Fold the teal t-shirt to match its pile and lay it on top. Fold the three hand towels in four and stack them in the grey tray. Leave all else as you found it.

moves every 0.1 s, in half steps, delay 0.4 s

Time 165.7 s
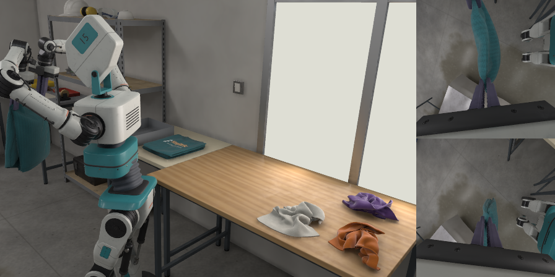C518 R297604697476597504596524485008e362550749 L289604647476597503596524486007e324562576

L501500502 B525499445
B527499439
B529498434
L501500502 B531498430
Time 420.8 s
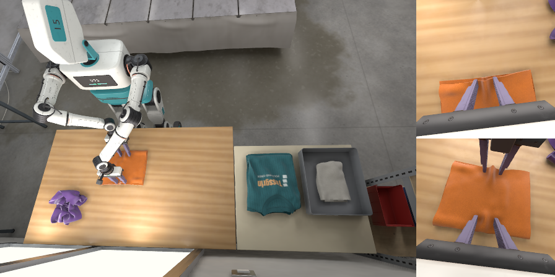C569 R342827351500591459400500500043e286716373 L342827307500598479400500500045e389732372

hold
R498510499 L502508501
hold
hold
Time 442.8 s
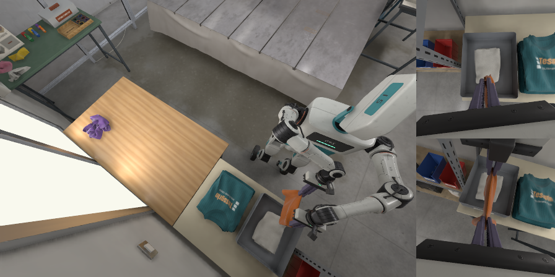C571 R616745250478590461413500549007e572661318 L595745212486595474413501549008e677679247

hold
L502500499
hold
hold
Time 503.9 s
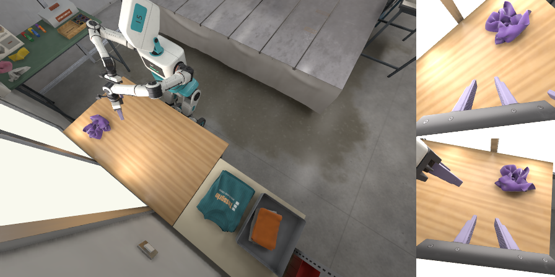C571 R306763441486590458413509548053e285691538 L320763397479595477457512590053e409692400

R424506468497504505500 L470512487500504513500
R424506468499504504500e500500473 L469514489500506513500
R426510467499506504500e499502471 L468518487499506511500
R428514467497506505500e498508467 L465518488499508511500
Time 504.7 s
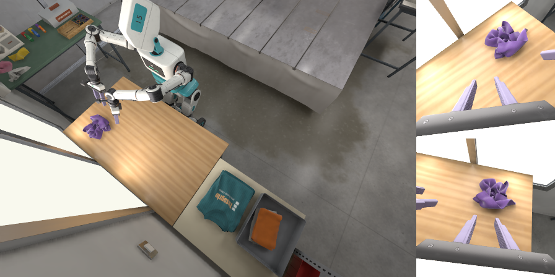C571 R272766428477588459415503553053e284695530 L308769391462590477459506591053e407699398

R446520471 L468520492502510508500
R462514481499502503500 L477514495502508506500
R480506490 L489506497
L497502499
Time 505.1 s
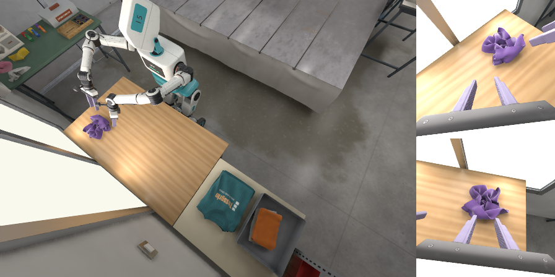C571 R254771419473587459418501557053e283700519 L298775388453586482467502594053e404707397

hold
hold
R498500501
R497500503500502500500 B500500501
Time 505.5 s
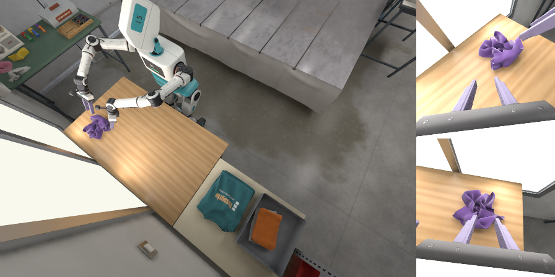C571 R247774416471587459418500558053e283702515 L294777387449585485471500596053e403710397

R497500505 L503500497 B500500503
R496500508 L506500494 B500500506
R495500510500502500500 L508500491500498500500 B500500509
R494500513 L508500491 B500500511
R491500518500504500500 L508500493500498500500 B500500513
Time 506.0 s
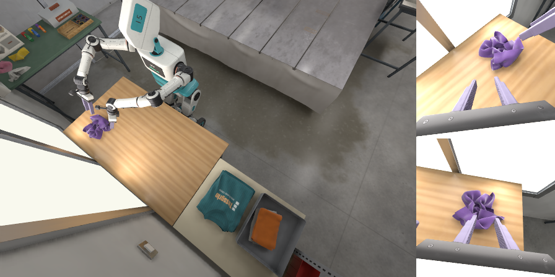C571 R247774416471587459419500558053e283702515 L295777387449585485471500596053e404710397

R487500525500504500500 L508500493 B500500515
R484500528500504500500 L508500493500498500500 B500500517
R483500533500506500500 L508500493 B500500518
R480500536500508500500 L506500494500498500500 B500500520
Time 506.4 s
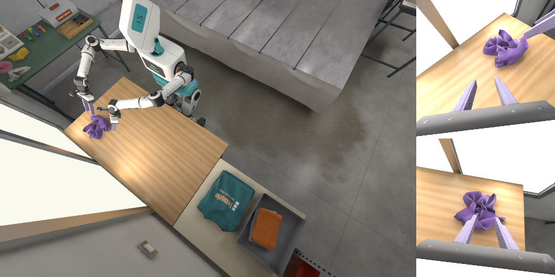C571 R248774413472587459418500557053e282702513 L300777382450585483467500595053e409710396

R478500541500508500500 L506500494 B500500521
R476500544500506500500e495494531 L505500496 B500500522
R473500547500508500500e495496537 L505500496 B500500522
R474500549500508500500 L504500499500498500500 B500500523
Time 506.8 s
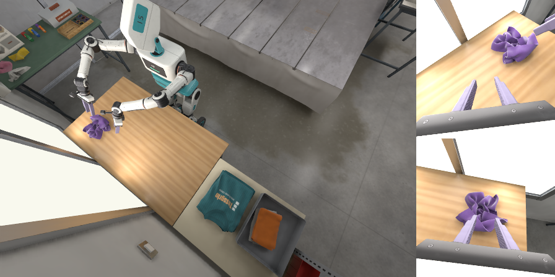C571 R250774411472586458417500556053e280702512 L308777375451585479461500592053e416710395

R473502551502508499500 L502500499 B500500523
R472500549502510499500 B500500523
R472500549500510500500 B500500522
R473498551500510500500 B500500522
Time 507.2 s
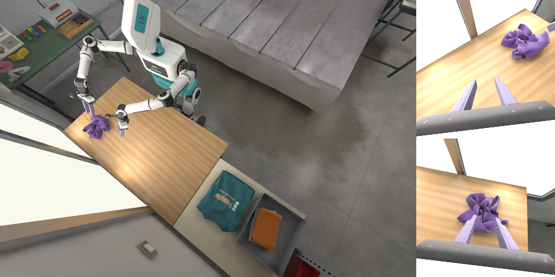C571 R250774410472586458417500555053e279702512 L317777368453585476455500589053e423709395

R473500551500508500500 L498500501 B500500521
R474500549500508500500 L496500501 B500500520
R473502547500508500500 L495500504500502500500 B500500518
R474500544500508500500 L495500504 B500500516
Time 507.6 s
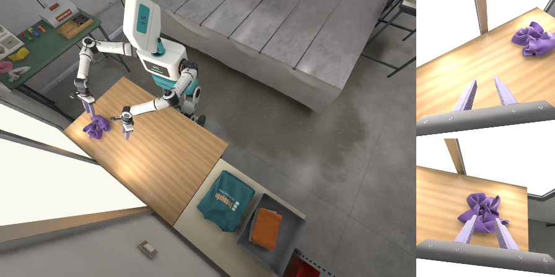C571 R251774410472586458417500555053e276704512 L329777361455585472448500585053e433709396

R478500541502508499500 L493500504 B500500515
R480500536502506499500 L491500505500502500500 B500500513
R481500532500506500500 L492502502 B500500511
R484500528500506500500 L491502505500502500500 B500500508
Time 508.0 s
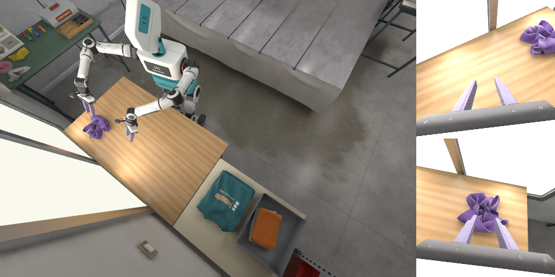C571 R250774411472586458417500556053e275707514 L336777357456585470443500582053e438710398

R487500525500504500500 L489500506 B500500506
R490500520500504500500 L487498506500502500500
R492500515 L489500506
R493500511500502500500e501498508 L490500503500502500500
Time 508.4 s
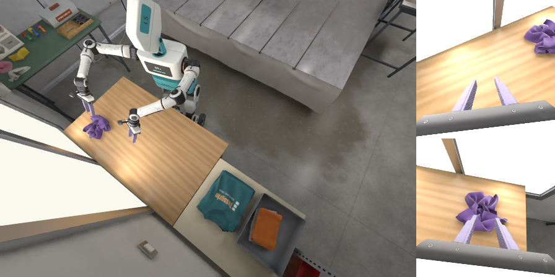C571 R249774412472587459418501557053e274710515 L340778355457585469441500581053e440710399

R494500508 L494500502
hold
hold
hold
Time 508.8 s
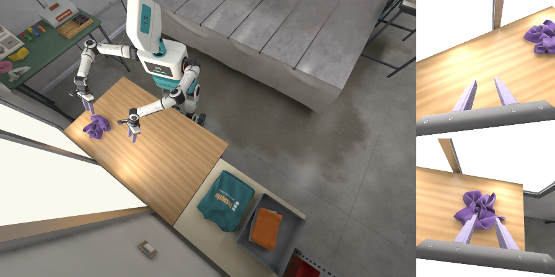C571 R248774415471587459419501558053e274711518 L339777355457585469442500581053e439710400

R489500493500500500497 L500500500
R478502484498500501494e498506488
R467506475e497512478
R459512471499500503491
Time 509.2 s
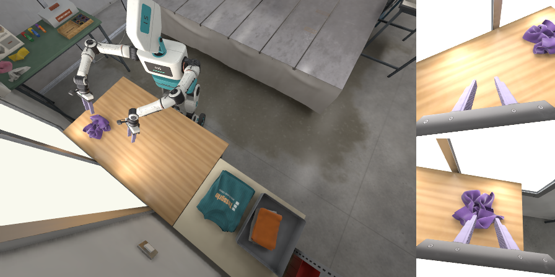C571 R247774416471587459419500558053e274711518 L338777356457585469442500582053e438710400

R457514466
R457514464497500503500
R459518465497500503500
R461522464497500503496
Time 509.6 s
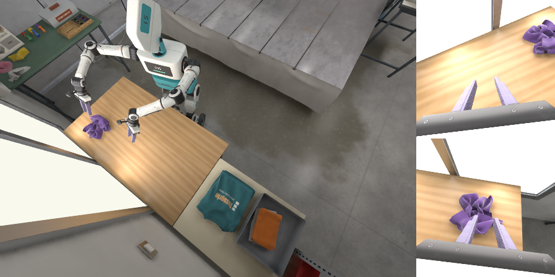C571 R240775411471586458419500558044e273712513 L338777356457585469442500582053e438710400

R465526465
R468532466
R471536469498500501500
R474538473497500503500
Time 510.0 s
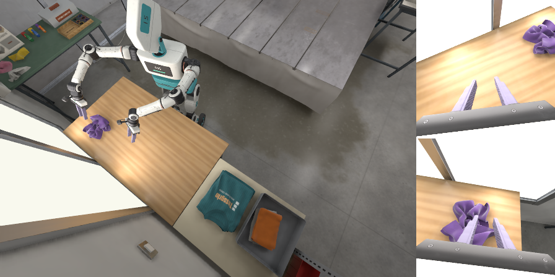C571 R232779404469585457419500558039e274712506 L338777356457585469442500582053e438710400

R480532477
R486524483
R493512492
hold
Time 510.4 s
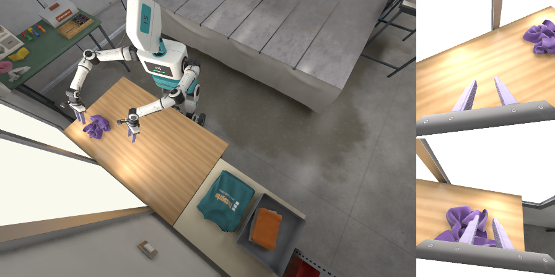C571 R225787396469584456419500558040e275715494 L338777356457585469442500582053e438710400

hold
R497504497498494501495
R491512492498488501490
R487518487496482501500
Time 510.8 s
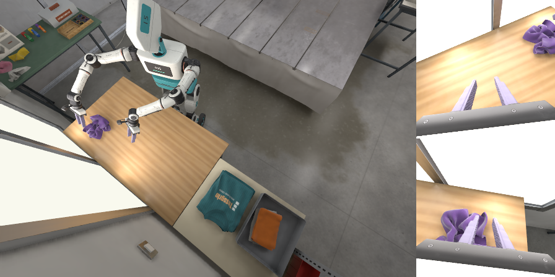C571 R223790394468584456419500558040e276717490 L338777356457585469442500582053e438710400

R486522483497478503488
R486526483497480503500
R489526480496484501500
R492526482496488501500
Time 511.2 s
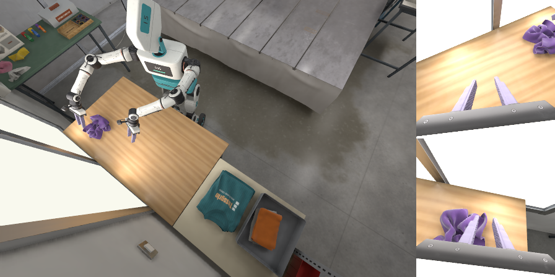C571 R222792393471583453415500553040e276718490 L338777356457585469442500582053e438710400

R494526481498490501500
R495522485498494501500
R498516488
R499508496
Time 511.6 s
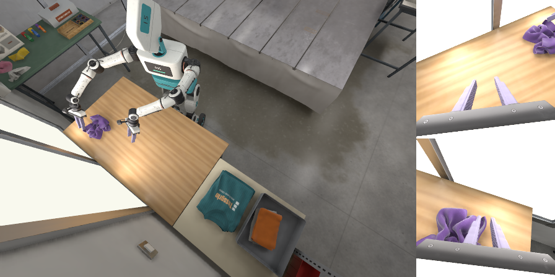C571 R219797389477582447409500541028e277725485 L338777356457585469442500582053e438710400

R499502498
hold
hold
R502504506
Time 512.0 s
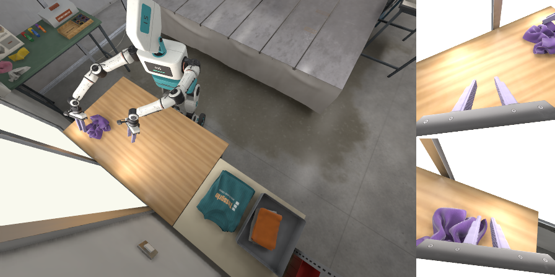C571 R218802386479581445407501537028e280731479 L338777356457585469442500582053e438710400

R505508509500500500492
hold
R501504502
hold
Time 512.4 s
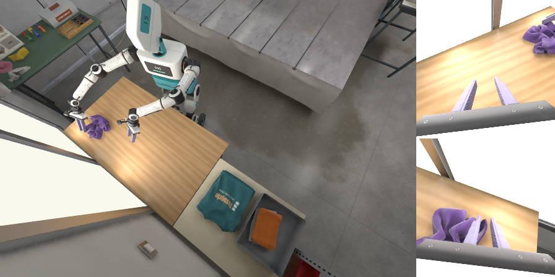C571 R218802386478581445407500537028e280731480 L338777356457585469442500582053e438710400

R500500500
hold
R500500500501500502494
hold
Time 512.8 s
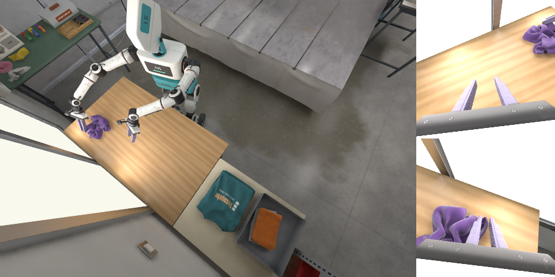C571 R219803387478581445407500537020e280731481 L338777356457585469442500582053e438710400

hold
hold
hold
hold
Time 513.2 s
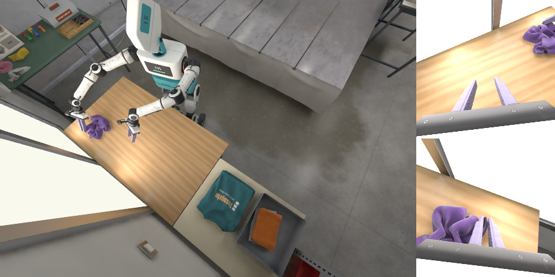C571 R219803387478581445407500537014e279730481 L338777356457585469442500582053e438710400

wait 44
R500500500500500500495
hold
R500500500500500500495
hold
hold
hold
hold
hold
hold
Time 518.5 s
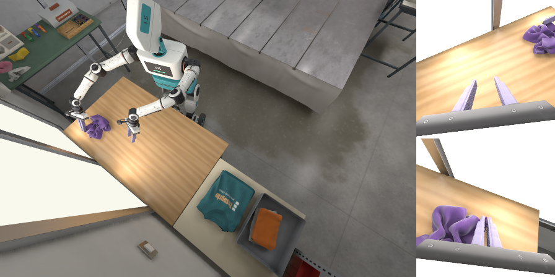C571 R219803387478581445407500537007e279730481 L338777356457585469442500582053e438710400

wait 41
R500500500500500500495
hold
hold
hold
hold
hold
hold
hold
R505484503 L504496501503494501500
R509464503 L511490501507488502503
R515444508 L520484502511482503500
R520434510 L526482502514476504500
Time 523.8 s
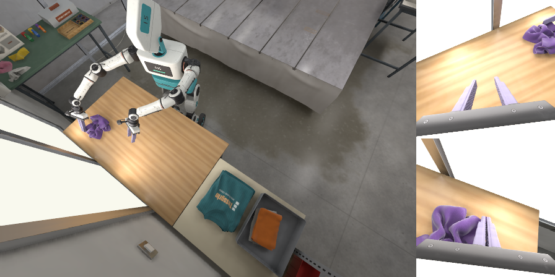C571 R219803387478581445407500537003e279730481 L338777356457585469442500582053e438710400

R525430511 L532480502516474505500
R529432512501500497500 L537480503517474507500
R535436510501500496500e495458531 L542482505517474507500
R539438508501502496500e497462530 L544484507519476506500
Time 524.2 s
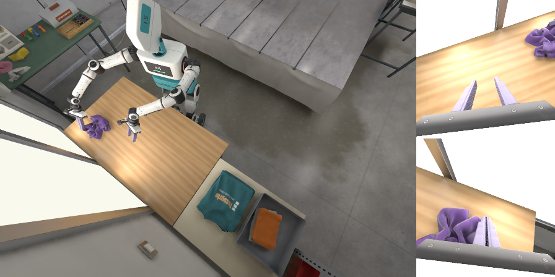C571 R221796388477581445407499537003e277725486 L341775356458586470435495576053e440709400

R540440508501502496500 L548484505520476508500
R542442507501504496500 L550484505518476509503
R546444506500504494500 L552486506518476509500
R548444505502504493500 L555486507520476508500
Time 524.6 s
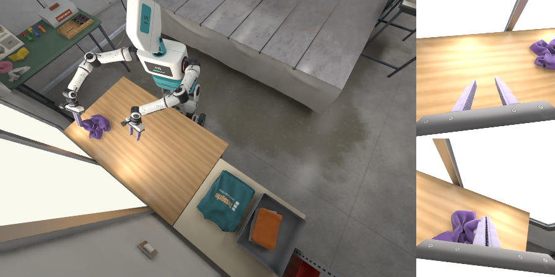C571 R228779391479581445407501538003e275714495 L350771357460587473421481558056e450705398

R550446505502506493500 L555486507520478508500
R550446505502508493500 L555486507518478509500
R551448507499508492500 L556488509520478508500
R552448506499508492500 L554486510520478510500
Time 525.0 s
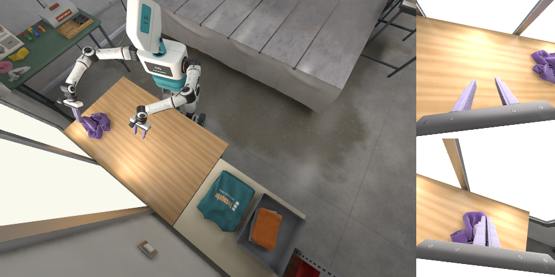C571 R238767392480582446409504540003e275710500 L361767358458588477414469539057e462703397

R552450506501508491500 L551488513520478510500
R552450506501508491500 L547488516520478508500
R552450506501510491500e508472499 L544488519520478508500
R551450507501510491500 L541488522520478510503
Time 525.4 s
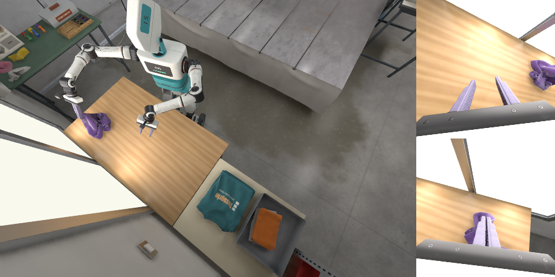C571 R248756393481583448411507545003e275707502 L372765360455588482411459521059e473703398

R551452507501512491500 L537488522522480510500
R549454507499514492500 L532486521522480510500e541498516
R547456508500514494500 L529486524522480510500
R547456510500514494500 L529484524522482510500
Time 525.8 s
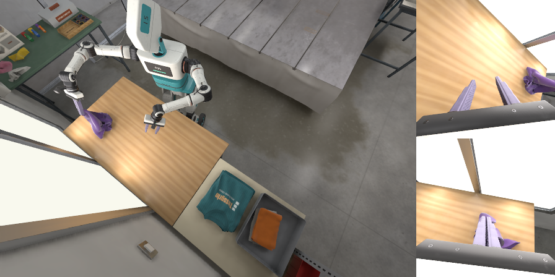C571 R260744395482584449415513552003e277700503 L384762364451586487413450497059e488704401

R547458510501516491500 L528484522522482510500
R547460510501518491500 L526484521522482510500
R547458510500518494500 L526484517523482512500
R548458512500518494500 L527482512525482511503
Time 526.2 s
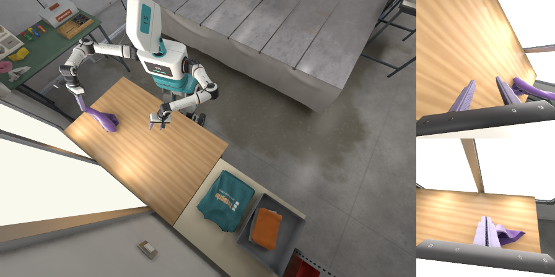C571 R270735397482585451421517559003e278697502 L390759368446584492419446477062e495704404

R550460511500520494500 L528484510524482509500
R549462509500522494500 L527486510524482509500
R551460508500522494500e525460487 L527486510525484511500
R552458510500522494500 L526486508525484511500
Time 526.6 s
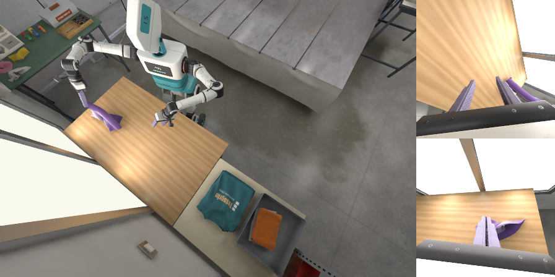C571 R280725399481586453430521568003e280691500 L396755373440580498428445457062e504706408

R554458512500524494500 L526486508524484509500
R556460511499526492500 L525486511524484509500
R558458509498526494500 L523486512525486511500
R562456509498526494500 L522488510527486510500
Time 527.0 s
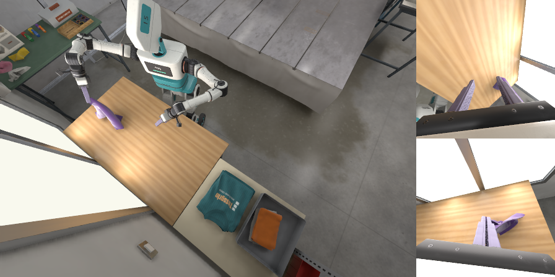C571 R291716401477587456443524578003e285684497 L402752375434575504440450438065e510709412

R562456509498526494500 L521490508526486508500
R561456507499524496500 L521490508522486510500
R563458505499524496500 L520490508522488510500
R564458504501526496500 L517492507521488508500
